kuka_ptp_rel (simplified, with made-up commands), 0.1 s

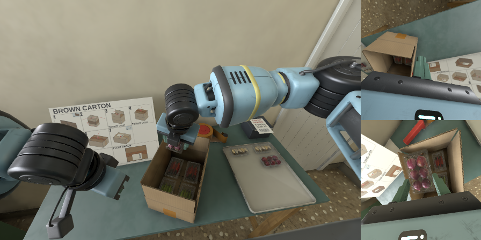R joints 111 23 -100 111 77 -79 -63, 446 -49 240, 33 3 -94, -44 -88 -18, 58. L joints 105 42 -90 140 81 -83 70, 313 118 243, 21 -13 -97, 48 88 -1, 0. Torso joints 506. Base. Head -9 40. Camera 113 -13 620, 76 -11 -64, -15 -99 0

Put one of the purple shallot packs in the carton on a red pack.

R: PTP_REL {A1 -2.66, A2 -0.36, A3 -1.46, A4 -0.93, A5 -3.20, A6 1.96, A7 0.58}
R: GRIP(55.2)
L: PTP_REL {A1 0.00, A2 -0.04, A3 0.00, A4 -0.06, A5 0.01, A6 0.00, A7 -0.03}
L: GRIP(0.3)
